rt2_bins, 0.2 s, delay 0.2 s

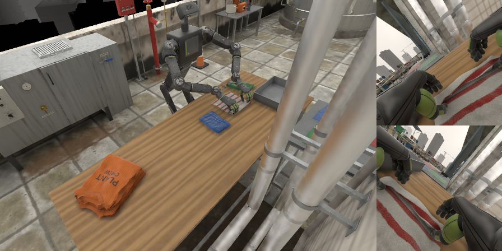R 652 -82 30, 36 11 -93, 92 16 37, 36, tips 15 21 125, 21 72 125, 4 73 125, -13 73 121, -28 75 109. L 651 83 35, 36 -13 -92, -91 15 -38, 37, tips 15 -21 124, 21 -73 126, 4 -73 126, -12 -74 122, -28 -75 109. Base. Camera 1359 -1248 1113, -54 49 -68, 70 71 -4

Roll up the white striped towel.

0 129 129 128 128 131 128 140 128 128 128 128 128 128 128 128 128 128 129 128 128 128 128 131 128 128 128 135 128 143 129 129 128 128 126 128 128 126 128 128 127 128 128 127 128 128 128 128
